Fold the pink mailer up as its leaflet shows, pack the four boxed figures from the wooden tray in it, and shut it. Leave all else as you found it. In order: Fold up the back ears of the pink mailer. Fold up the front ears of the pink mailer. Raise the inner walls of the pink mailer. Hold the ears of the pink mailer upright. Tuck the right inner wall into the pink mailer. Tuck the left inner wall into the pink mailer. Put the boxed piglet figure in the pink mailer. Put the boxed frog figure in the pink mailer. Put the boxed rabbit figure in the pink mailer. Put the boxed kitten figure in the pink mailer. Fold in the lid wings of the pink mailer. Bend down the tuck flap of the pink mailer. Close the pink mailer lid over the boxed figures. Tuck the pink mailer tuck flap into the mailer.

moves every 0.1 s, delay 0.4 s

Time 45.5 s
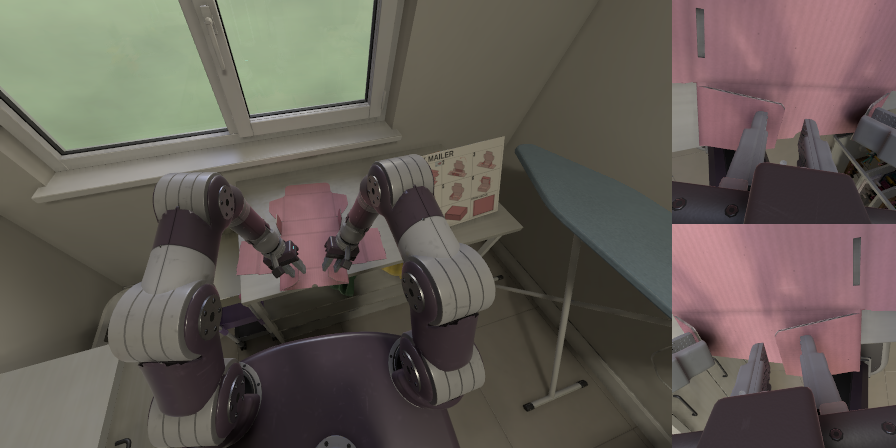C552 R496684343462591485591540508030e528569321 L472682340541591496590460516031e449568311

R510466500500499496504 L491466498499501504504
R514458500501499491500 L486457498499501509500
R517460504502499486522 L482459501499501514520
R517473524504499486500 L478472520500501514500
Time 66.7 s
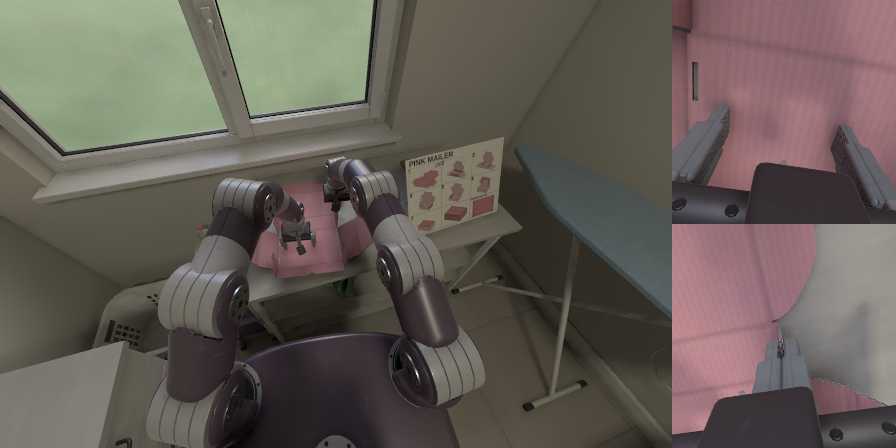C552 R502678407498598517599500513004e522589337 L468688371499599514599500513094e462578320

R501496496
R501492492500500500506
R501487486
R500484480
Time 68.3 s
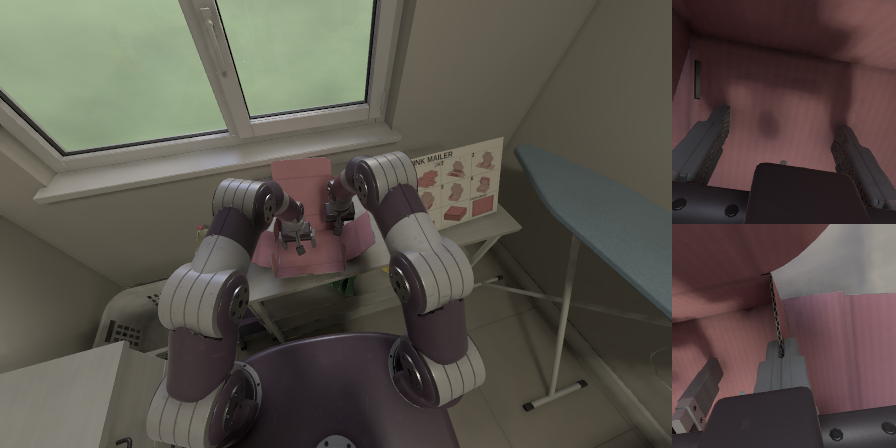C552 R504676382498598520599500511003e522569325 L468688372499599514599500511094e462579321

L494441488500500500496
L487438474
L476454462499500500496
L467475455
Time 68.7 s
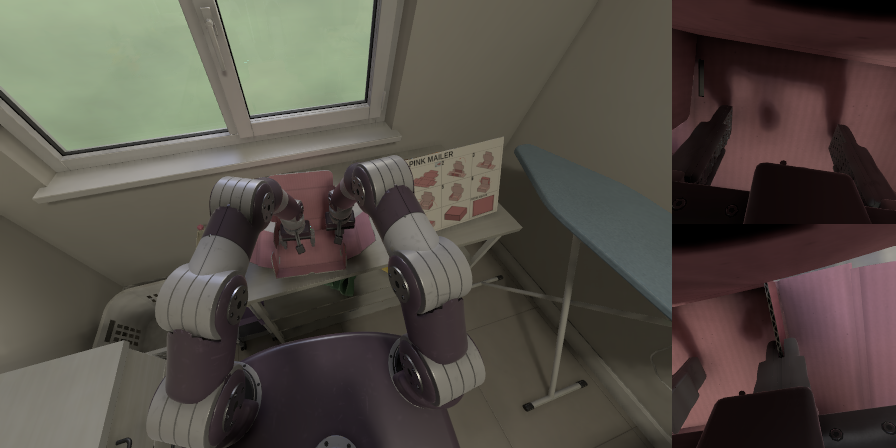C552 R504682378498598518599500512003e522571325 L468681371499599514599500512090e462573317

R500503498 L464490457499500501496
L468496464
L480498478499500500496
L492499491
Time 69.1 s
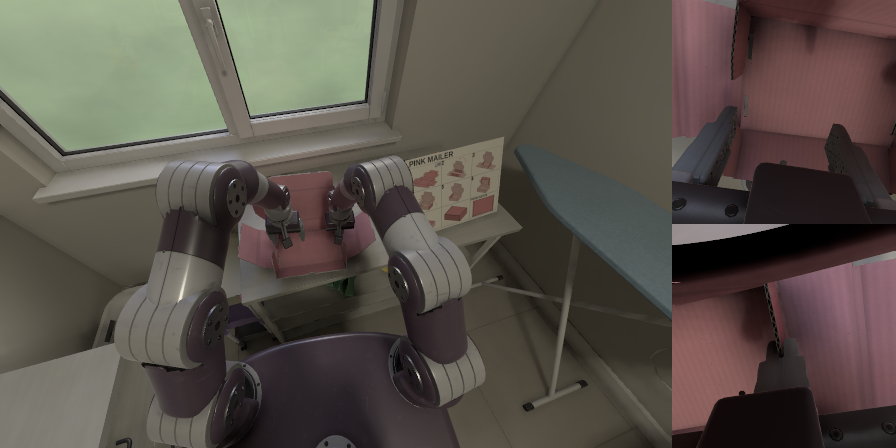C552 R504682379498598519599500512002e521572325 L461663360499599515599499512082e457558306

L499500498499500501496
hold
L500499499
hold
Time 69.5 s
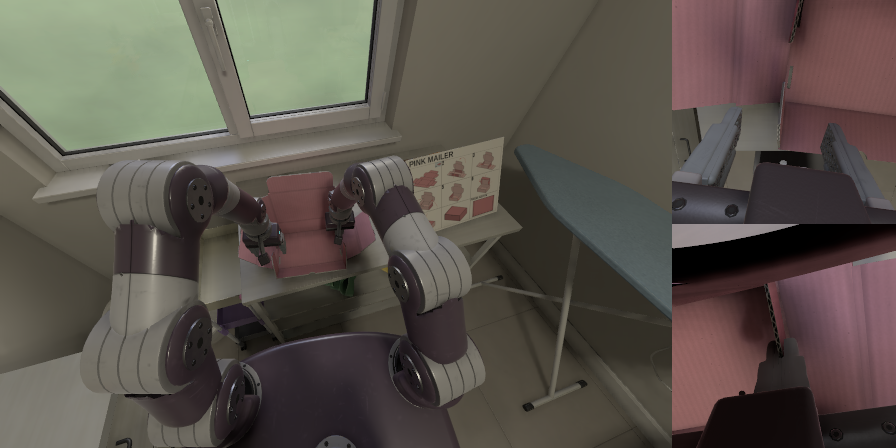C552 R504682379498598518599500512002e522572325 L450662348499599514599499512074e451551297

L500499499
R500503498499500500490 L501500498500499500460
L501501496500497500460
L501504496500497500460
L501508498
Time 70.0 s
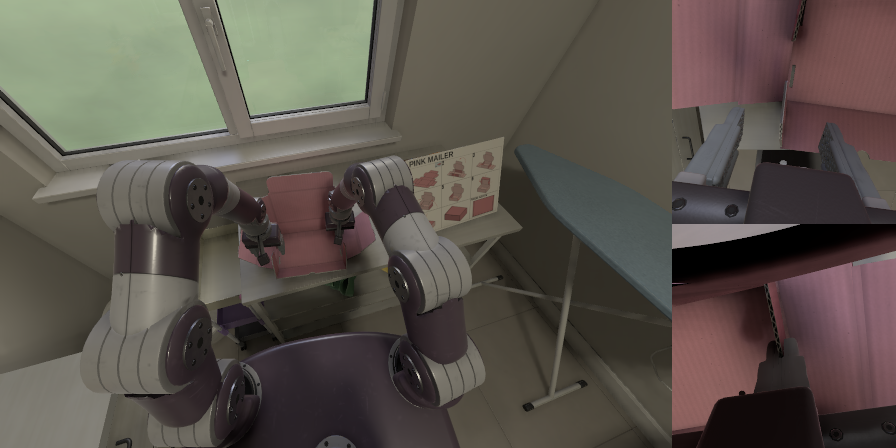C552 R504682379498598518599500512002e522572325 L450662347498599514599500512070e451551296

L500510499
L500510501
L499507506
L498504514498500499500
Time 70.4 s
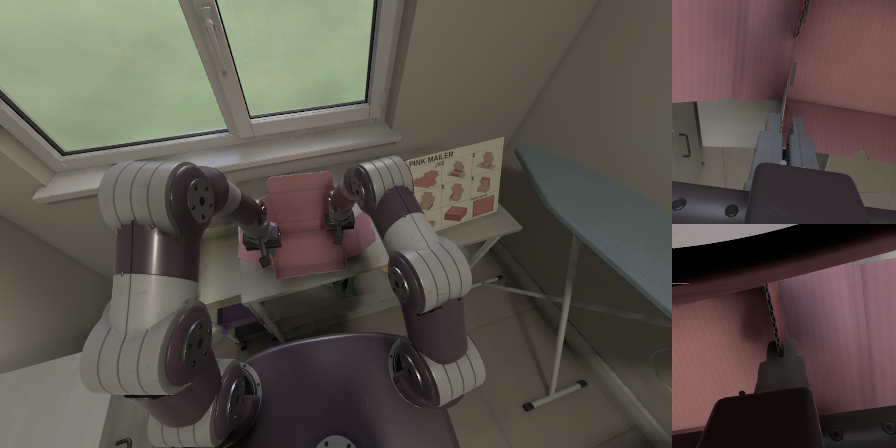C552 R504682379498598519599500512002e522572325 L450664346498599513599500515000e452552297

L497504520496499499500
L497507524495499499500
L497509523495500499500
L497511522496500499500
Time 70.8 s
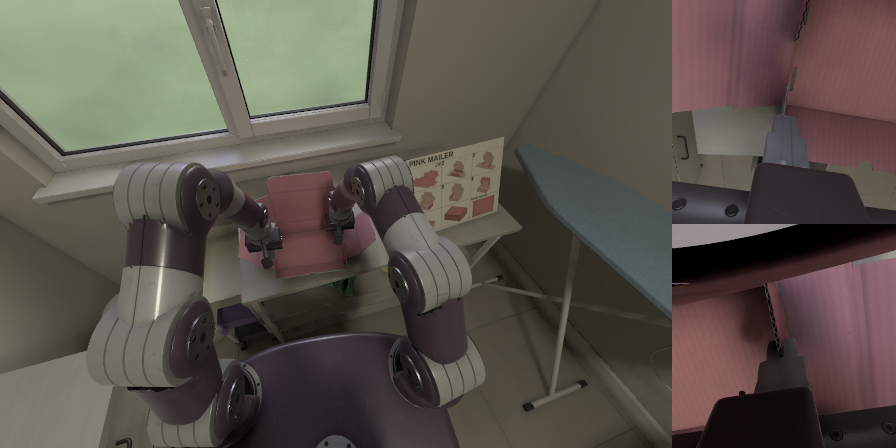C552 R504682379498598519599500512002e522572325 L450667349498599512599500515000e451555301

L497513520496500500500
L497516519496500500500
L498515514497500500500
L499512507
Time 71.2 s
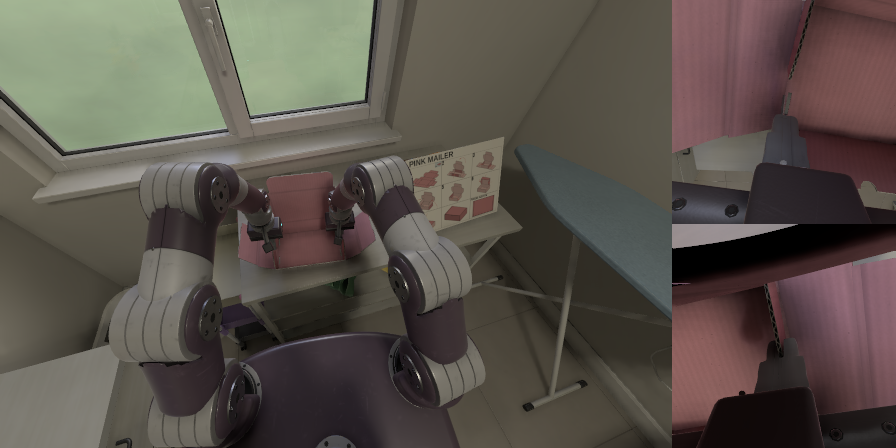C552 R504682378498598519599500512002e522571325 L449670359500600505599500515000e450562310

L500508501500500500500
hold
R500501498499499500522
R500496498
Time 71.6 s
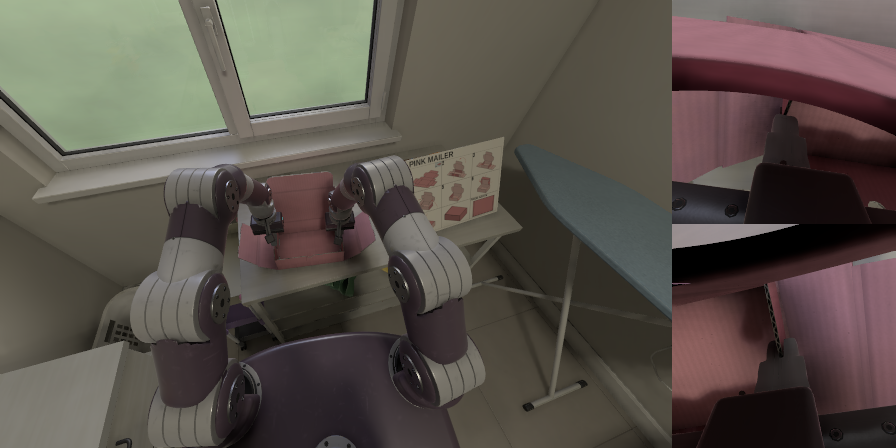C552 R504682378498598519599500512002e522571325 L448674365500600500599500515000e450569315

R501482499498498502504
R504463497496497504500
R515453496495496508500
R531455495494496512500
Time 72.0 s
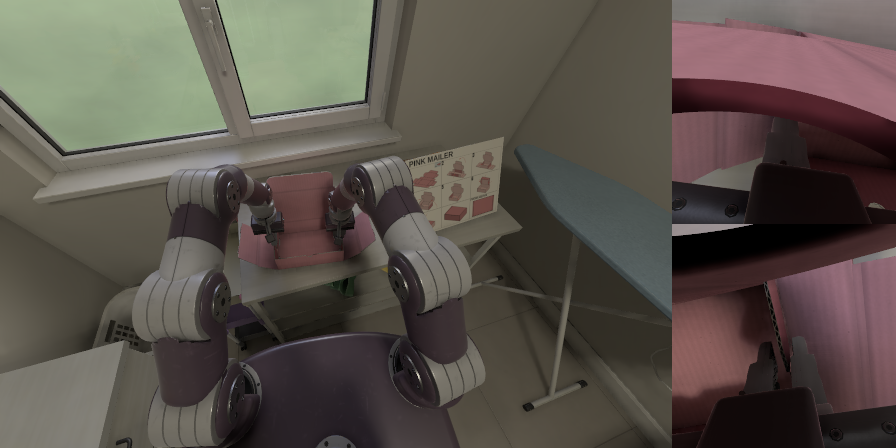C552 R504681378498598518599500513024e522571325 L448674366500600500599500515000e449570316

R547465498494497515500
R558480503496497515500
R558493506499498513500
R550503507501499510500
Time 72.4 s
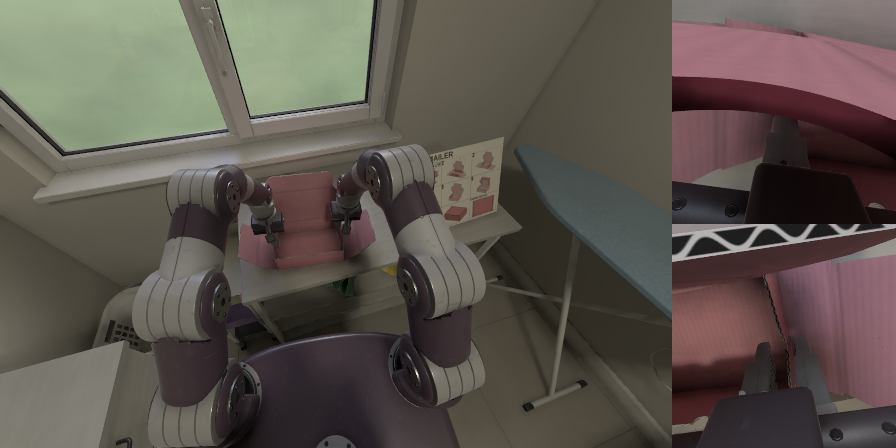C552 R511665377486598512598511517020e531561321 L448674366500600500599500516000e450570317

R533505505502499506500
R515503503
R503501500500500500500
hold
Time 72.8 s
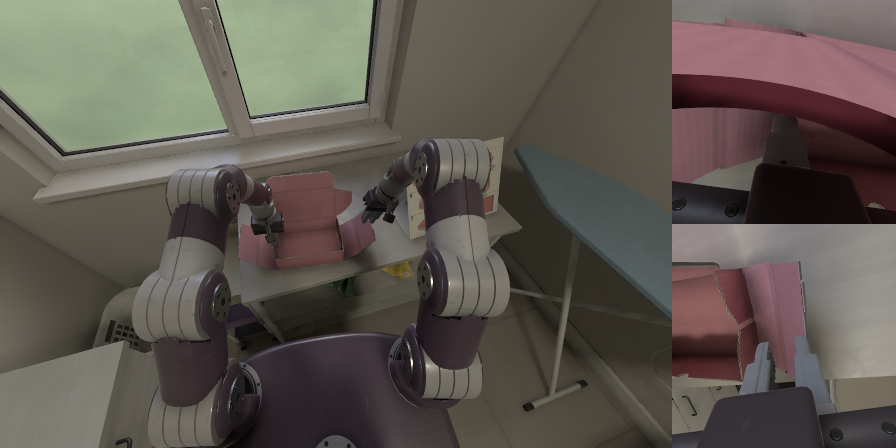C552 R533660379468594509593530519020e548560321 L448674366500600500599500516000e449570316

hold
hold
hold
hold
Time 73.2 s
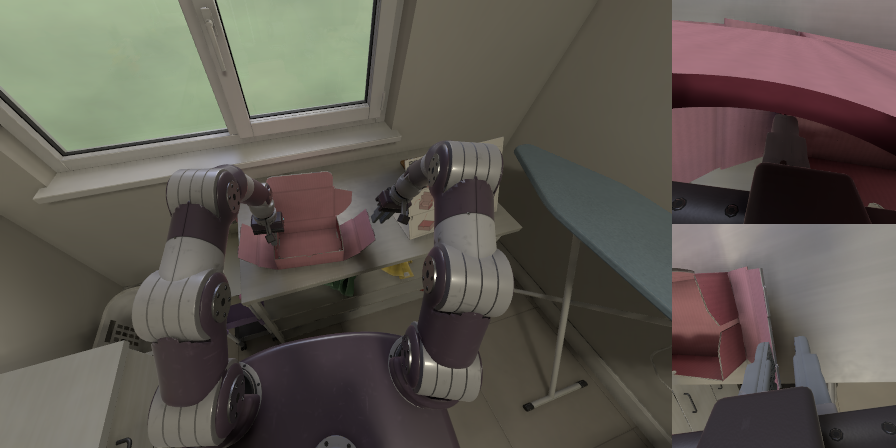C552 R537661380465593510593532520020e551561322 L448674366500600501599500516000e449570316

R499500500
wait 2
R499499500
R500500501
R504508502 L500508499
R508518503501499501504 L500509499
R507526503501499502500
R500528502501500502512
R482514498500500501500
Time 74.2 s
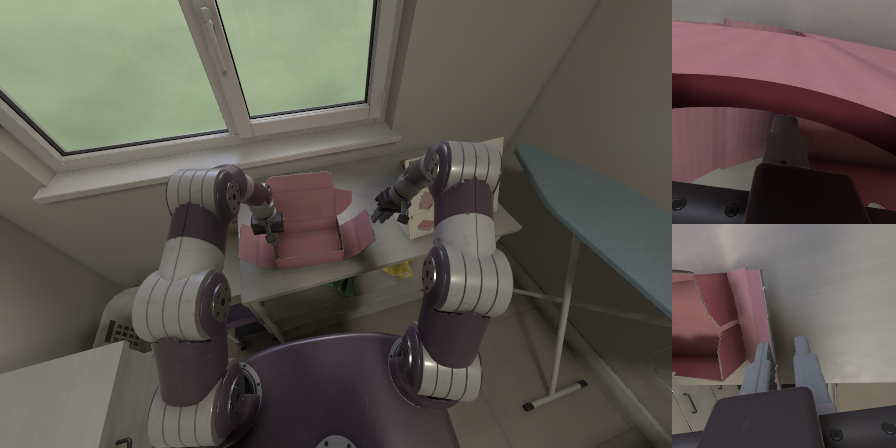C552 R538663380466593510593532520020e551562323 L448674366500600501599500516000e449570317

R465496494498500501514
R455485493498500502500
R454484493497500502510
R458491493496499501500
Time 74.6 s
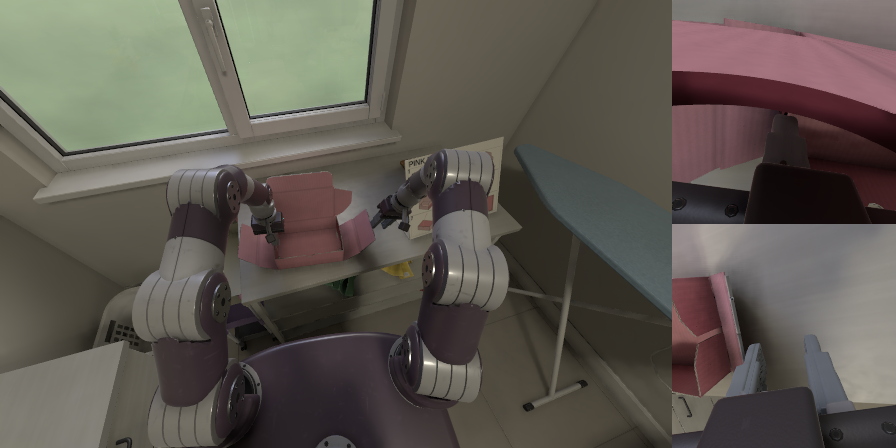C552 R539672381463592510592534521036e553568326 L448674366499600501599500516000e449570317

R465495495496499500510 L499510499
R472500496497500500500
R477506497497500500500
R479511497497500500500
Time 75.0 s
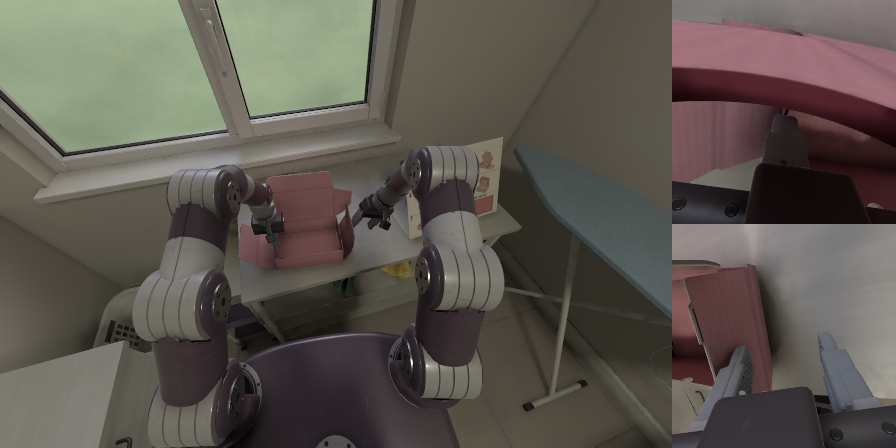C552 R520667378461592506591537520060e543565325 L448674366499600501599500516000e449570317

R478515497498500499500
R478516497499500495500
R481517497499501490493
R486518497499501486500
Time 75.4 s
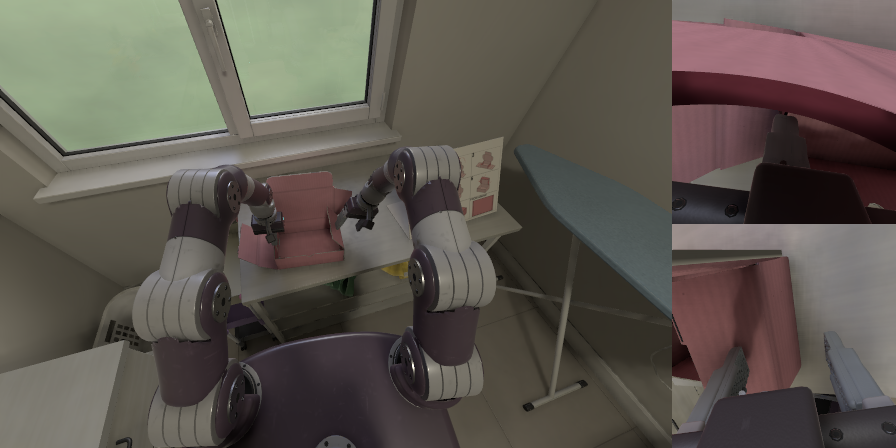C552 R509669376462592501591537518070e537566326 L448674366499600501599500516000e449570317

R492519498500501484492
R499517500502501483500
R504516501503500483489
R505519502503500485500
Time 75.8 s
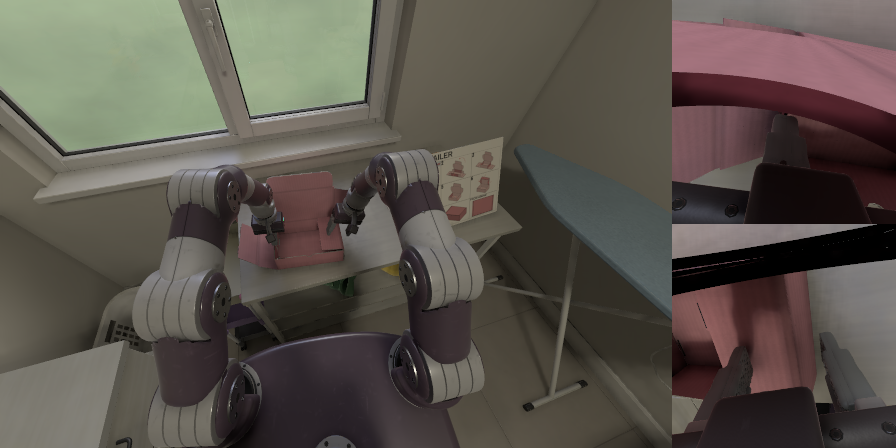C552 R503675375471596500594529517063e531569327 L448674366499600501599500516000e449570317

R505520502502501488495
R506516502502501491500
R507509501501500494492
R507504501501500496500
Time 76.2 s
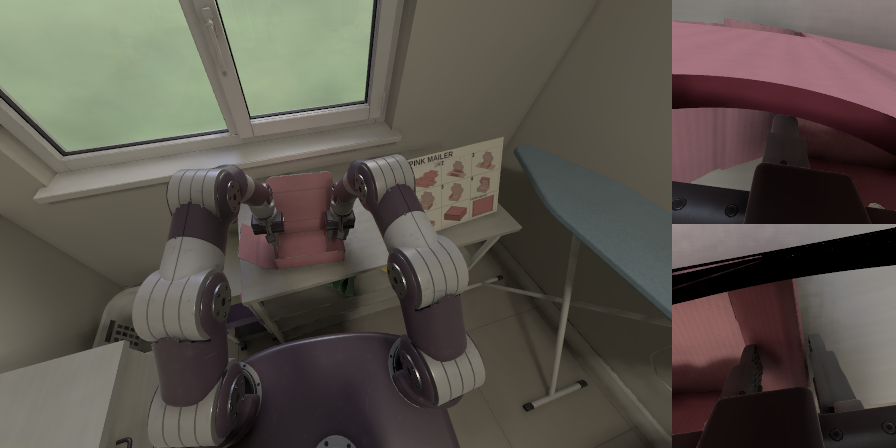C552 R503682375496600503599503517044e521574328 L448674366500600501599500515000e449570317

R507503501500500497490
R508503501
R507504501500500498490
hold
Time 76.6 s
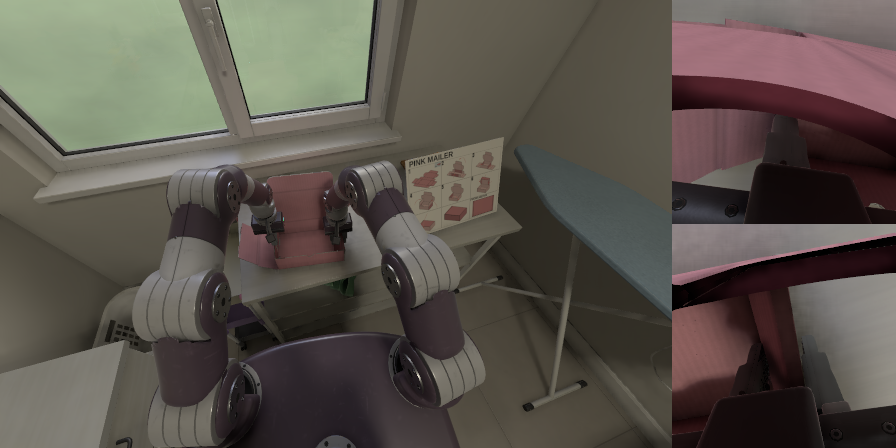C552 R505686375505600505599494516033e519577329 L448674366500600501599500516000e450570317

R502505500500500497492
R502505500
R501506500
R501508500
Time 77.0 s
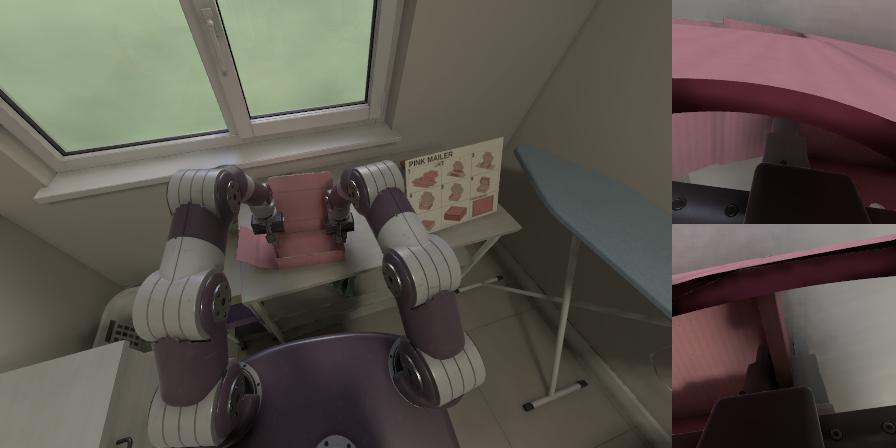C552 R506686376503600505599496516018e520577330 L448675367500600501599500515000e449570317

R501509500
R501511500
R501511500499500498513
R499508499499500499500
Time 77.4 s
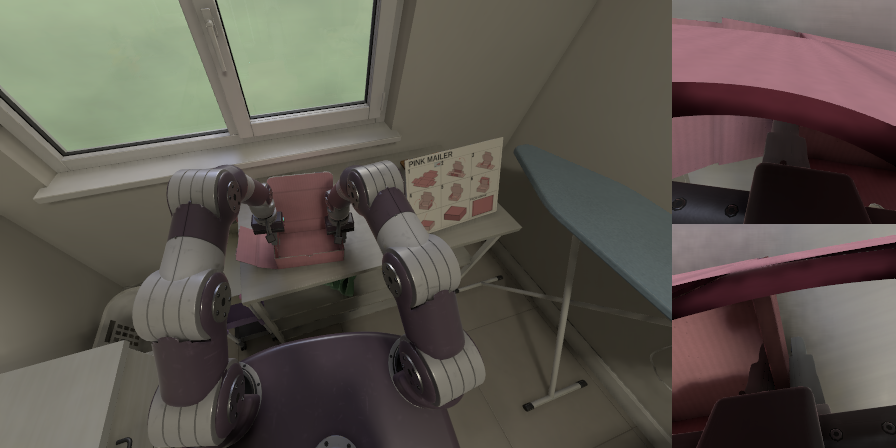C552 R506687376505600505599494516014e520577330 L448675367500600501599500516000e449570317

R497498501500499501518 L500509498
R497479500500499502500
R498468499500500502500
R499475499
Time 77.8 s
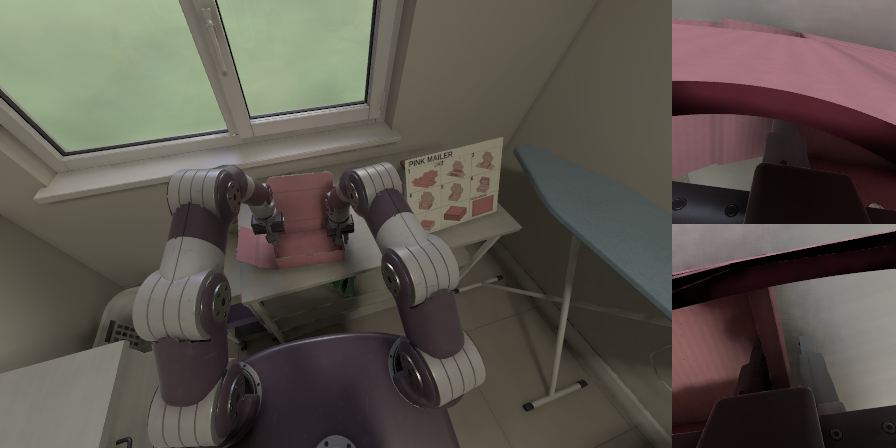C552 R506689375505600504599494516028e519579330 L448674366499600501599500515000e449570317

hold
R500499500
hold
R499497500500500500496
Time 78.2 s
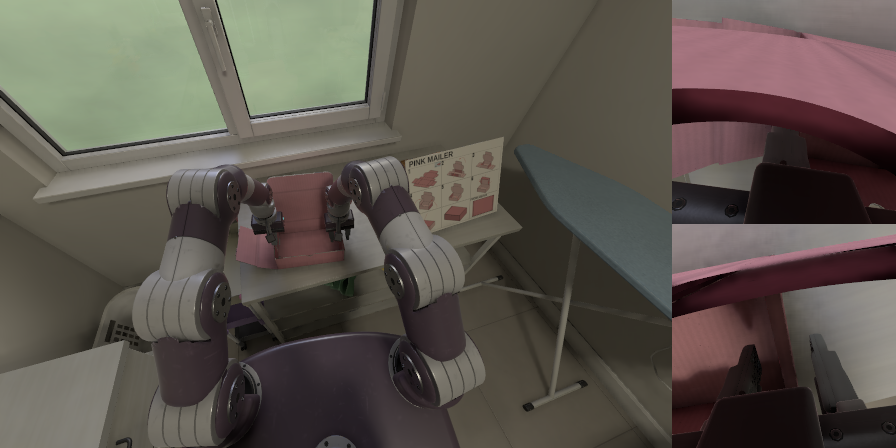C552 R505680375503600505599497516046e521572327 L448674366500600501599500515000e449570317

R500482500499500502500
R501468500499500503478
R501472500
R501485500500500501480
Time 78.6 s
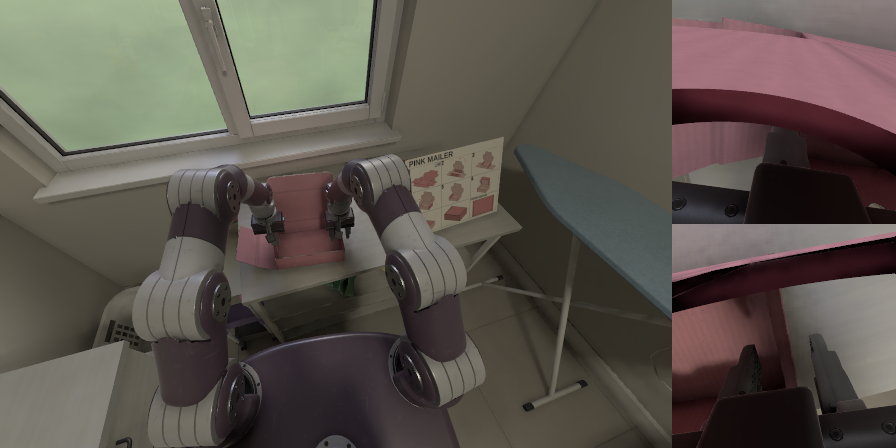C552 R505679375503600505599497516042e521572327 L448674366500600501599500515000e449570317

R501497501
R500504501
R500509500
R500511500
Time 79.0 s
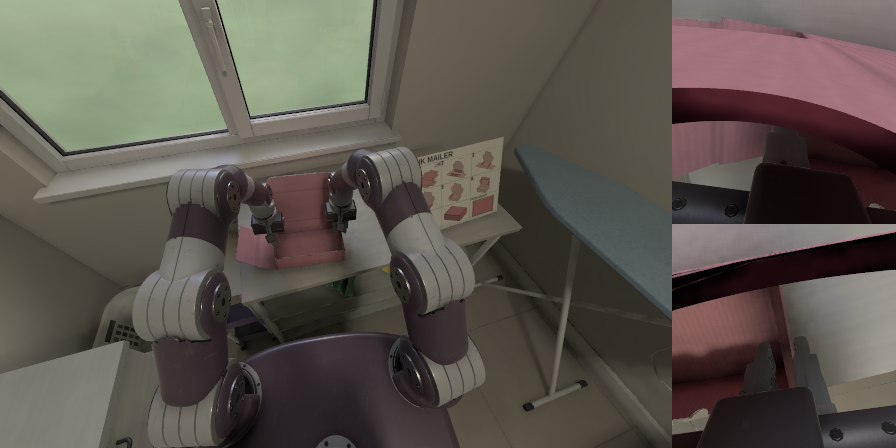C552 R505669375500600504599500516000e523565324 L448674366500600501599500515000e449570317

R500512500
R500511500 L500506498500500499520
R500502500 L498489498507500497500
R498492499499500500530 L492469497513500494500
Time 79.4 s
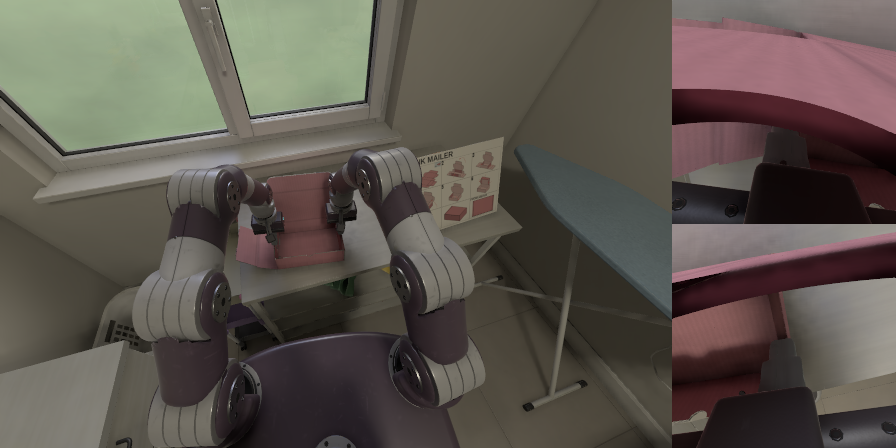C552 R506672375500600504599500516000e523566324 L448674366500600501599500515000e449570317

R484488495 L476456495511500490500
R470492489499500500540 L460461489505501486500
R468513489498500499526 L446476489502502485500
R475534493 L440489490503502486500
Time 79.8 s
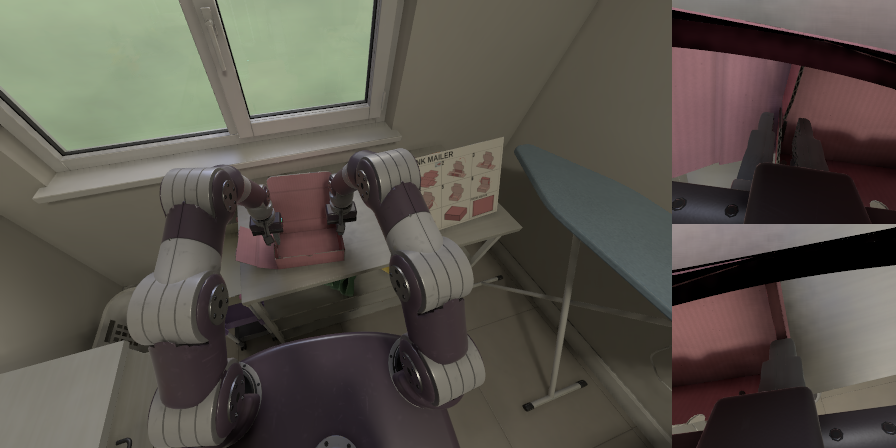C552 R505672374500600503599500516012e523567323 L447669365504599510599495515020e448563310

R487543497499500500500 L447501492504502489500
R497540499 L460506493504501493500
R501529499 L479504495
R502519499 L493501497501500500500
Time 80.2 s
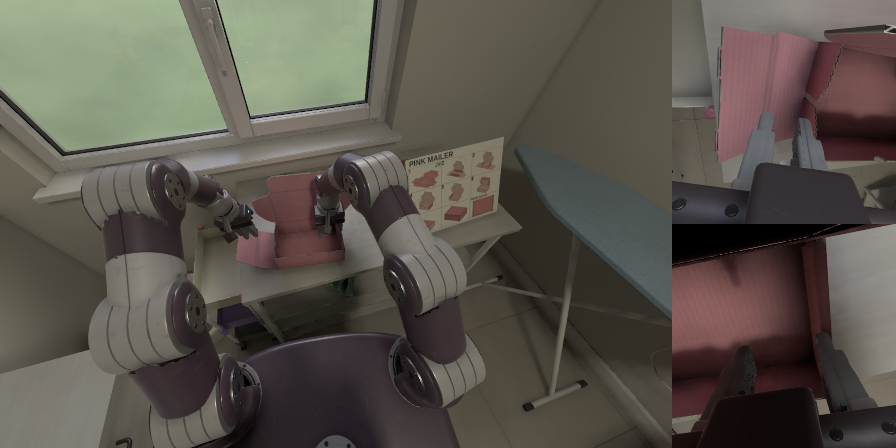C552 R494676371501600501599499516056e516571324 L427658362523596517596474512020e432559303

R501514499
R501512500
R501508500
L501500500
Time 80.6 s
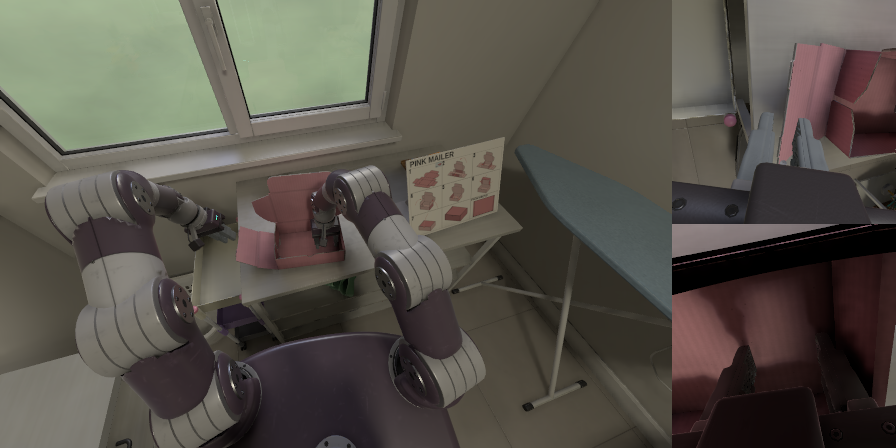C552 R493689371501600500599499516056e514580328 L416660360530593520594468510020e424562302

hold
hold
R501509499500500500500
hold
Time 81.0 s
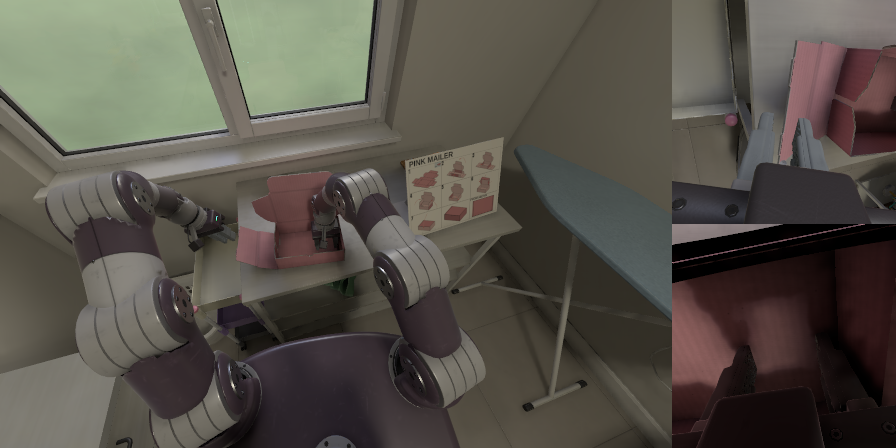C552 R493691372500600501599500516055e514581329 L415660360530593520594468510020e423562303

L501500501
L501500502
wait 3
L492513501499500504500
L484527502499500507504
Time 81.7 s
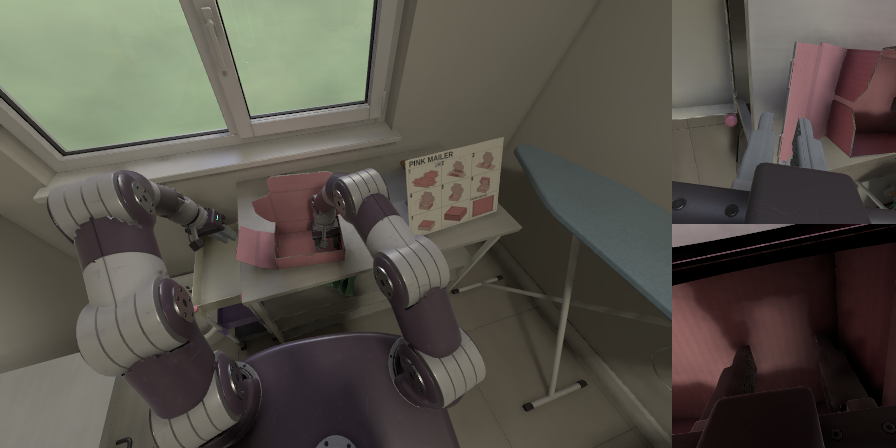C552 R493691372500600500599500516055e514581329 L416660361530593520594468510020e423562304

L486536502500500505500
L495536501501500501510
L508521501498500497500
L519502503496500493500
L531485505499501493500
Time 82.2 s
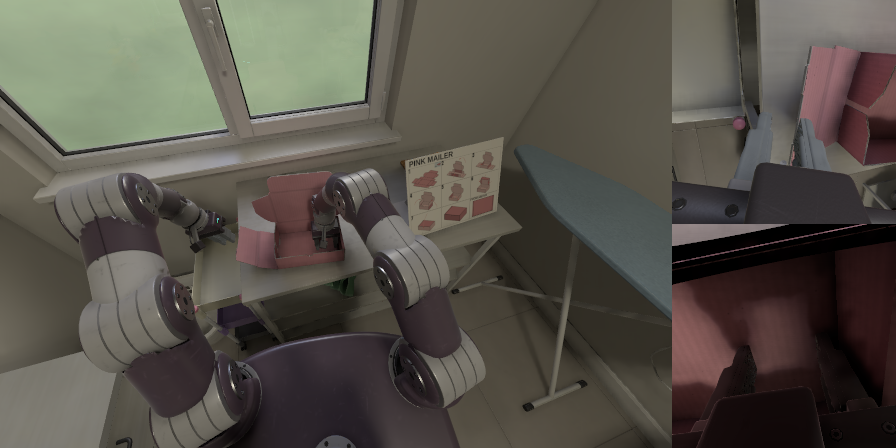C552 R493691372500600500599500516055e514581329 L411667361524595519596473510024e421567307

L538477507504501495516
L543477508503500497500
L545483507500500497511
L543492507497501497500
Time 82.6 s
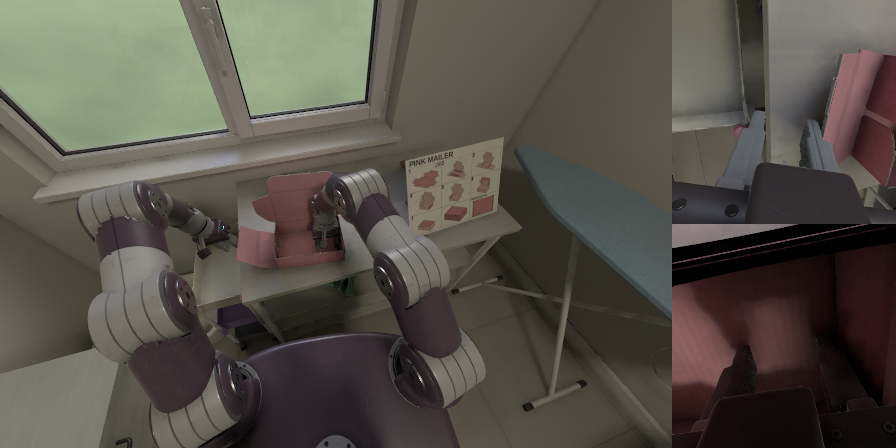C552 R493691372500600500599500516055e514581329 L414674362529594517595469511034e421572310

L535495506496501498510
L526500505497500499500
L522506504498500500500
L522512503498500500500
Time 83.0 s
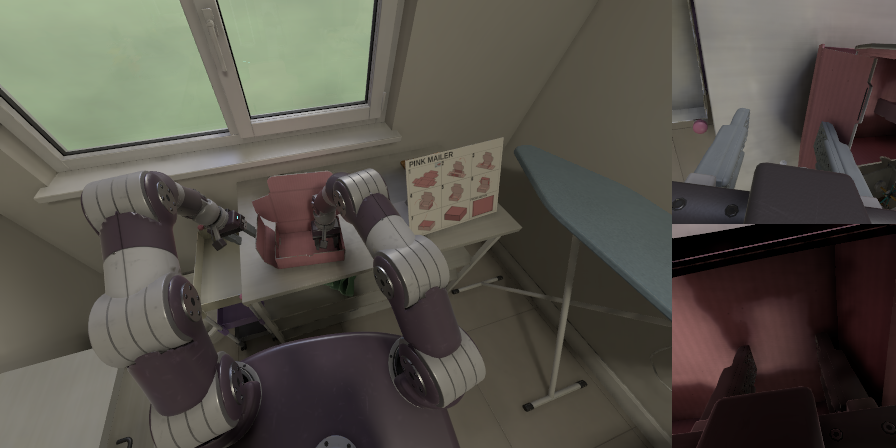C552 R493691372500600501599500516055e514582330 L431665365534592519593464509061e429565308

L523516503497500500500
L521517503497500504500
L518517502496500509493
L514517502496499513500
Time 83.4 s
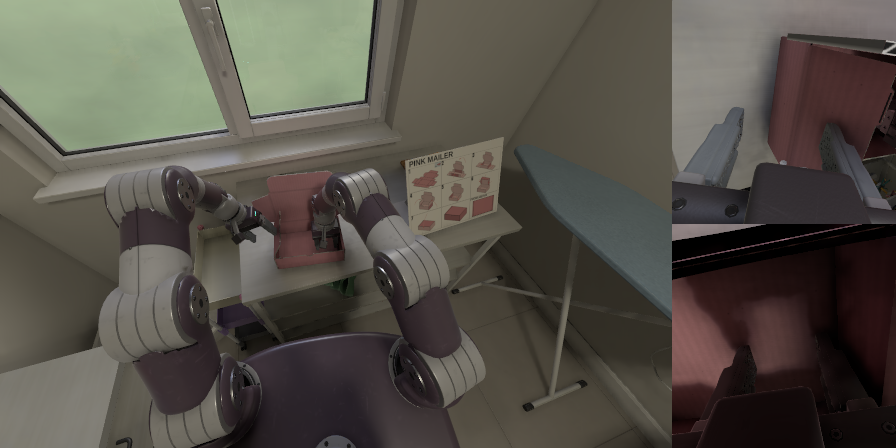C552 R493691372500600500599500516055e514581329 L444666367535592514592463511070e436566311

L509518501495499515489
L502517500496499517500
L497516500497500517489
L495519500499500515500
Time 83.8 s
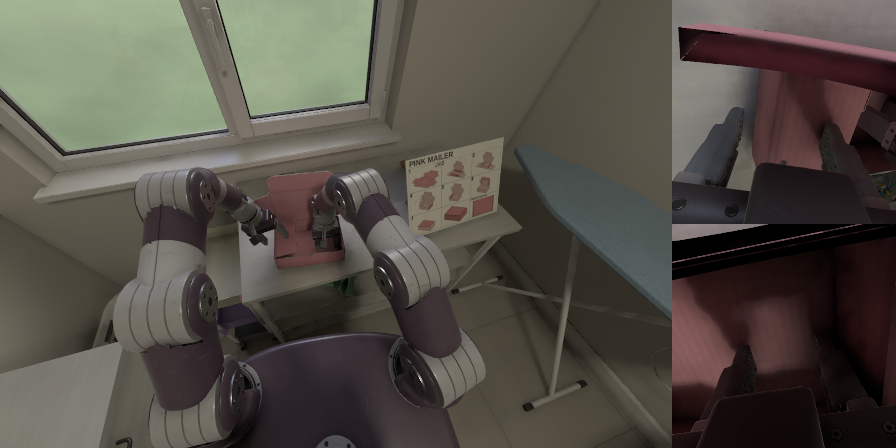C552 R493691372500600500599500516055e514581329 L452672368528596509595471513063e443569315

L495521500499500513495
L494516499499500509500
L494509499499500506492
L493504499
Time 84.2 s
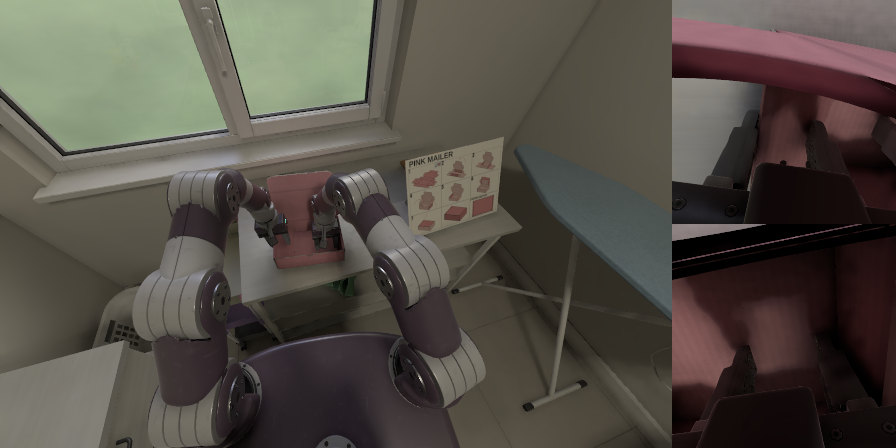C552 R493691372500600500599500516055e513581329 L452678367508600504599492515044e449572318

L494503499499500502490
L493504499
R499500501 L501501500500500501500
hold
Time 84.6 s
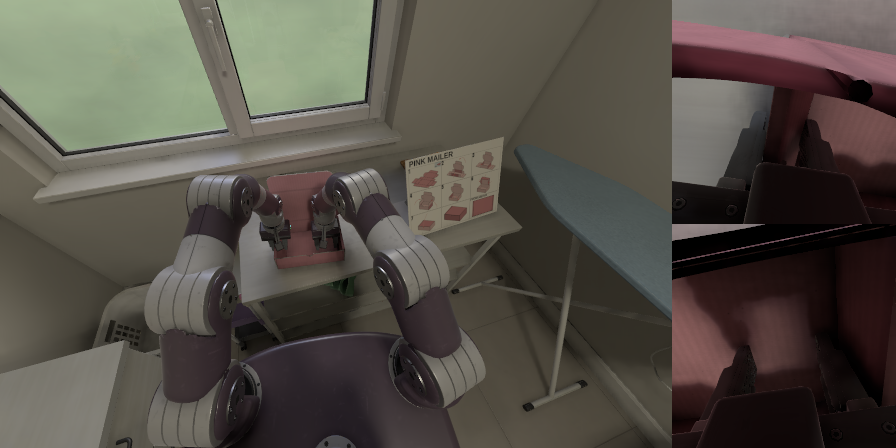C552 R493691372500600500599500516055e513581329 L450684367495600503599505515033e453576320

hold
hold
hold
R501502499 L498502498500500504500
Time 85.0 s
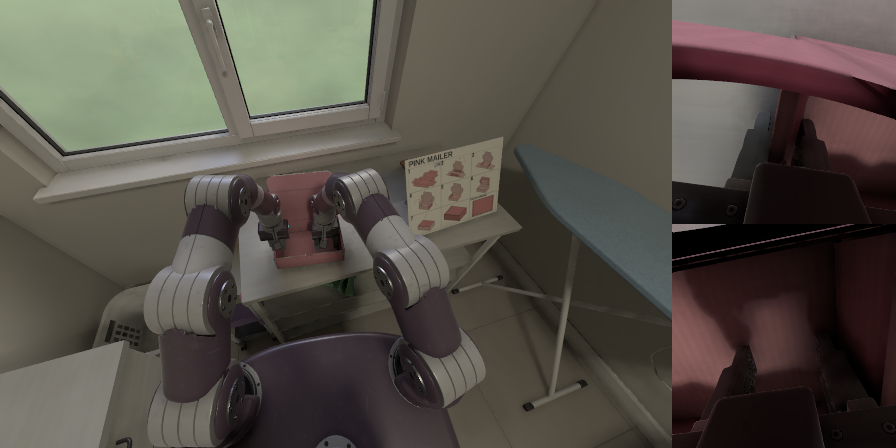C552 R492690372500600500599500516056e513581329 L450684367497600503599503515026e451576320

R501503499 L496504497500500505500
L494505496499500505500
L493505496499499505500
L492505496
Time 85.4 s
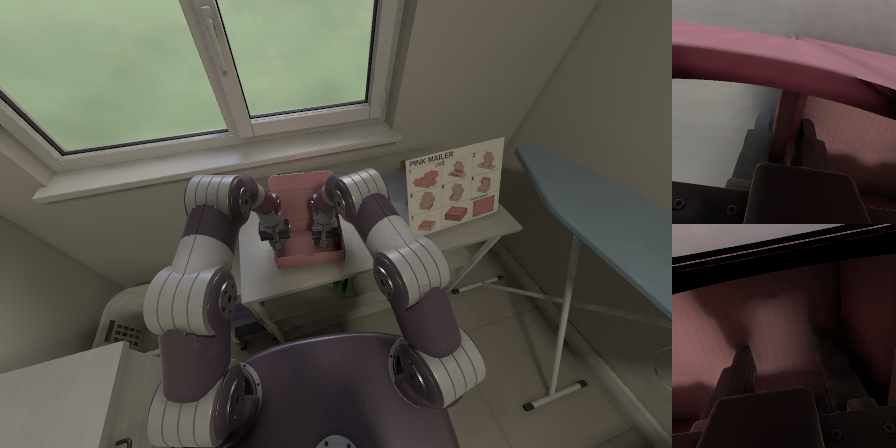C552 R492690371500600500599500516056e514581328 L450684367496600503599503515026e452575319

L493506496499500504490
hold
hold
L499505498499500502493
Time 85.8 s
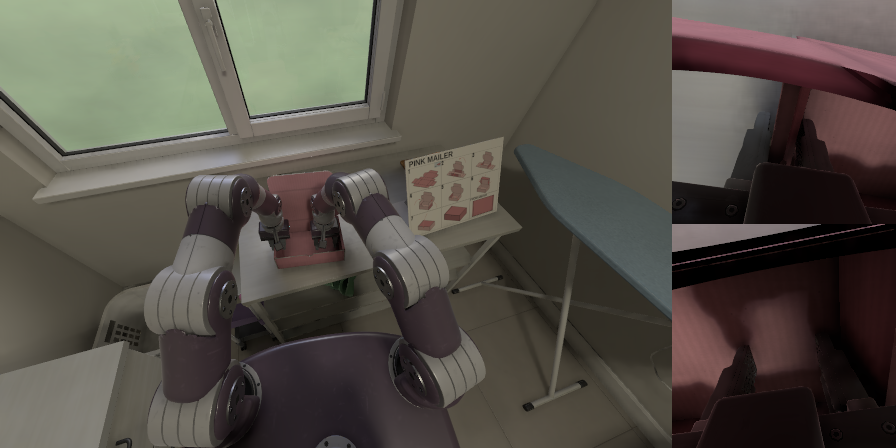C552 R492691372500600500599500516055e513581329 L449684367494600503599506516026e452576320

L499504498
L499505499
L499507499
L499509499500500502495
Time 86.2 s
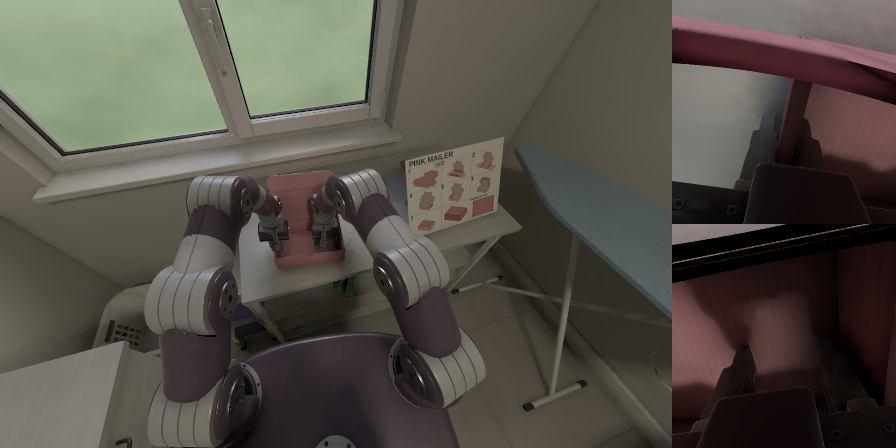C552 R492690372500600500599500516056e513581329 L448685367492600503598508516016e452576320

L499510499500500502513
L500508499499500501500
L502498500500500500517
L503478500501500499500
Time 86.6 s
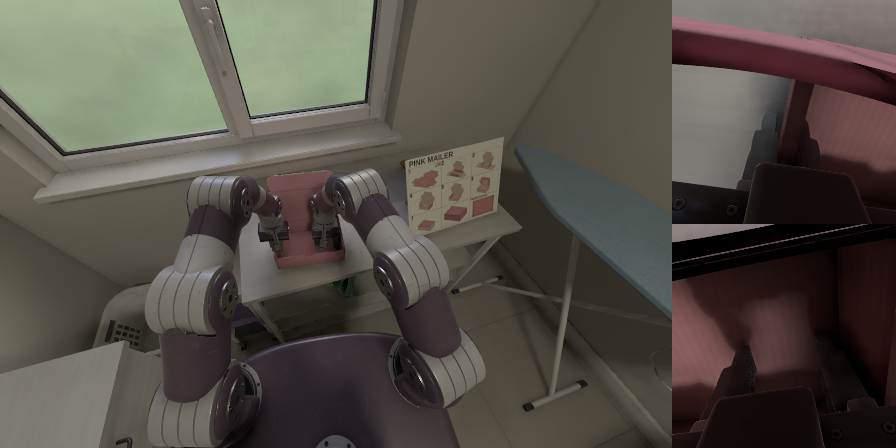C552 R492691372500600500599500516056e513582329 L448685367492600503598507516015e452577320

L503467500500500498500
L502474500
hold
L500499500500500500500
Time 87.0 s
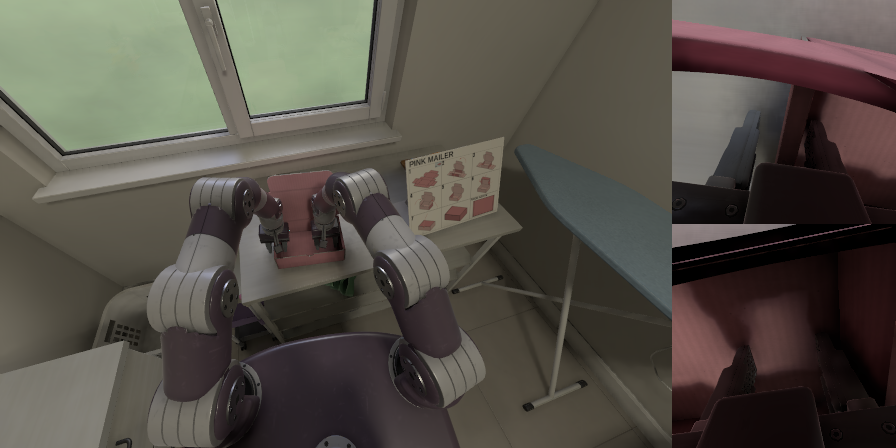C552 R493690371500600500599500516056e514581328 L448687366492600502599507516046e453577320

hold
R500501499 L500496500500500500496
R500493499 L500480500501500497500
R500480499 L499466500501500495478
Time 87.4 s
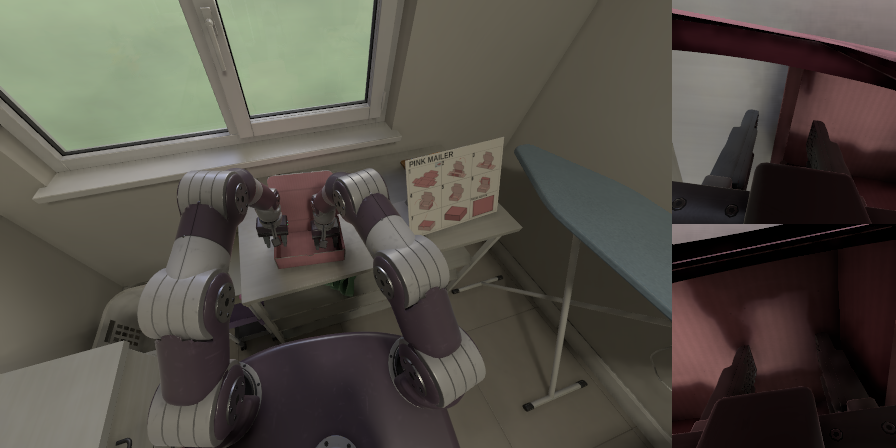C552 R492690372500600500599500516056e513581329 L449678366494600503599505516046e452571317

R500463498 L499470499501500495500
R501451498 L499484498500500498481
R501448499 L499497499
R504450498500501500507 L500504500
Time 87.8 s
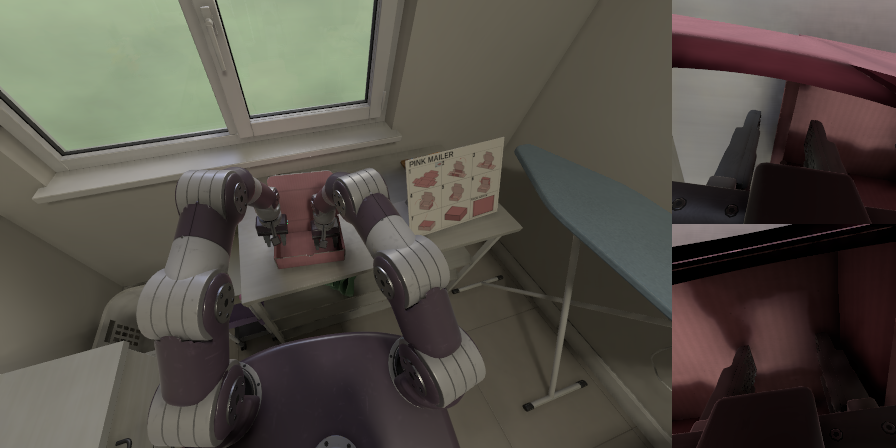C552 R492689371500600500599500516056e514579327 L449673366497600503599503516027e451567313

R518455487501504500500 L500508500
R535460476503507500507 L501510499
R545465469504508500500 L501512498
R547468469504509500500 L501511498
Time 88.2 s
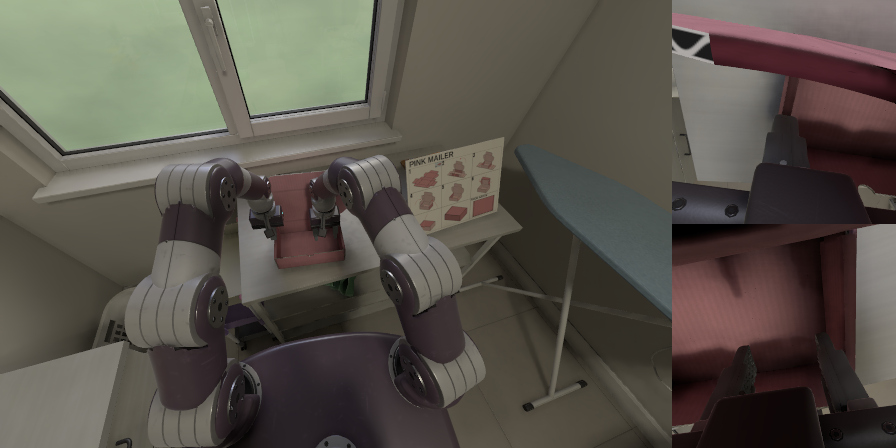C552 R493670371500600501599500516057e517566321 L449668366499600504599500516000e450565313

R549471471504509500500 L500502498
R549475473504510499500 L499490495500501500513
R551478473502513499500 L496471479501508500500
R552479471501517499500 L493454459502515500523
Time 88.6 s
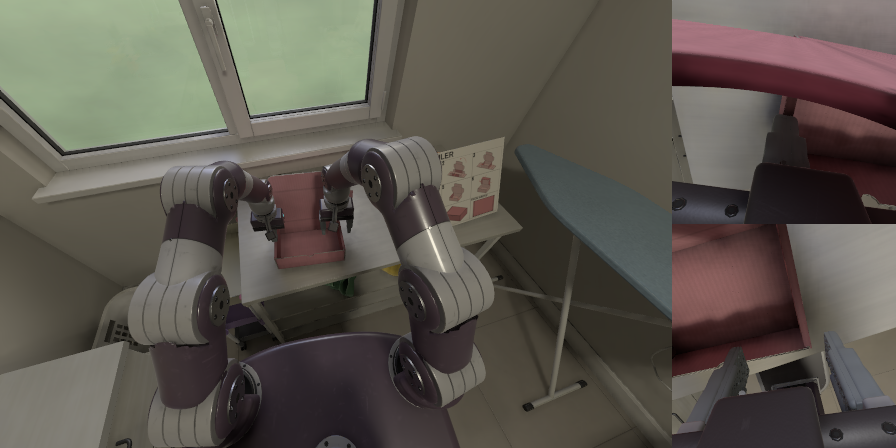C552 R507654362499600506600500507070e529549306 L448671367499600504599500516000e450567315

R553480471501518499500 L490452448502519500500
R554481472501519498500 L487456447501520500513
R555483475500519498500e513489472 L485464449499523500500
R557485476500519499500 L483470451498527501513
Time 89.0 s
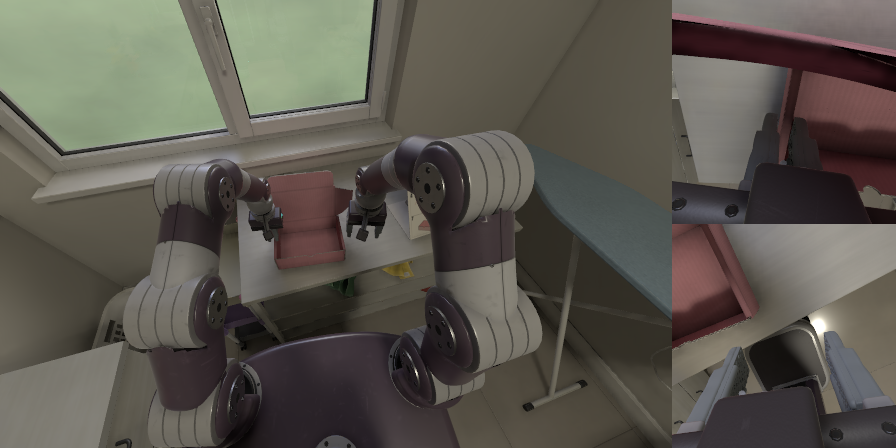C552 R527643350500599511600501490070e540540289 L448663361500600505600500508026e449557304

R558488477500518499500 L480474451496531502500
R557490477500518498500 L478477452495532502508
R550491480500516498500 L480483459496528502500
R540494485500513498500 L483489468497522502500
